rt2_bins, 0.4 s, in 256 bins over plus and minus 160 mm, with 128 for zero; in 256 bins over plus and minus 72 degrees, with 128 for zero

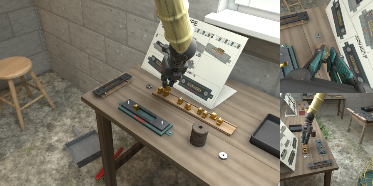R 857 -329 855, 31 39 -87, 75 -66 -3, 15. Base. Camera 150 -764 1416, 62 50 -61, 63 -77 0

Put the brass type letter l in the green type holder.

0 104 114 134 110 120 96 255 128 128 128
